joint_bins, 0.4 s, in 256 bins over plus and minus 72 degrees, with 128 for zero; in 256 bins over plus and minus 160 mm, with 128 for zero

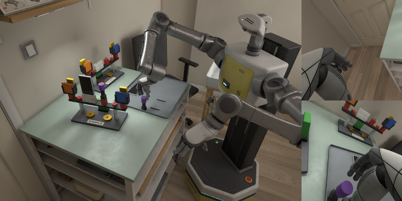R joints 108 51 -107 100 -92 94 -39, 579 -214 112, 0 0 -100, 23 -97 0, 46, tips 13 19 134, 26 82 135, 6 81 135, -11 43 71. L joints 66 86 -48 127 73 -76 60, 603 340 233, 0 0 -100, -100 0 0, 104, tips 9 10 133, 25 -112 135, 6 -113 135, -11 -113 131. Torso joints 625. Base. Camera 936 763 872, -30 -73 -61, -93 38 0

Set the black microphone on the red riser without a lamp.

125 127 127 128 126 126 130 111 128 129 128 128 127 128 129 128 128 128 128 128 128 128 128 128 128 128 128 255 128 128 128 128 128 128 128 128 128 128 128 128 128 128 128 128
